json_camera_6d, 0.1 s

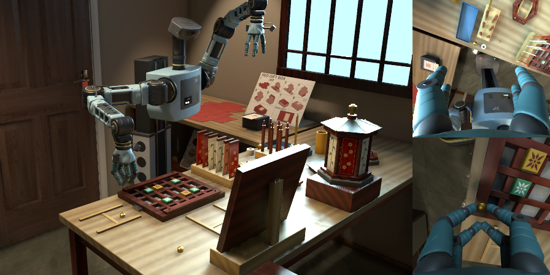R -315 167 1754, -2 95 30, 85 17 -49, 13, tips 19 -14 131, 19 15 131, -19 6 130, -19 -6 130. L 229 -400 2125, -2 95 31, -44 27 -86, 112, tips 19 66 131, 19 -66 131, -19 -66 131, -19 66 131. Base. Camera 765, 2 -95 -30
{"right": {"position": [-0.315, 0.167, 1.754], "rotation": [0.521, -0.250, 0.816, 0.854, 0.170, -0.493], "gripper": 0.013, "thumb": [0.019, -0.014, 0.131], "index": [0.019, 0.015, 0.131], "middle": [-0.019, 0.006, 0.130], "ring": [-0.019, -0.006, 0.130]}, "left": {"position": [0.229, -0.400, 2.125], "rotation": [0.896, 0.151, -0.418, -0.444, 0.267, -0.855], "gripper": 0.112, "thumb": [0.019, 0.066, 0.131], "index": [0.019, -0.066, 0.131], "middle": [-0.019, -0.066, 0.131], "ring": [-0.019, 0.066, 0.131]}, "base": [0.000, 0.000, 0.000]}

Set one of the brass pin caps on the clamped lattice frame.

{"right": {"position": [-0.313, 0.173, 1.757], "rotation": [0.512, -0.257, 0.819, 0.859, 0.166, -0.485], "gripper": 0.000, "thumb": [0.019, -0.006, 0.128], "index": [0.019, 0.002, 0.126], "middle": [-0.019, -0.005, 0.125], "ring": [-0.019, 0.005, 0.125]}, "left": {"position": [0.229, -0.400, 2.125], "rotation": [0.896, 0.151, -0.418, -0.444, 0.267, -0.855], "gripper": 0.112, "thumb": [0.019, 0.066, 0.131], "index": [0.019, -0.066, 0.131], "middle": [-0.019, -0.066, 0.131], "ring": [-0.019, 0.066, 0.131]}, "base": [0.000, 0.000, 0.000]}
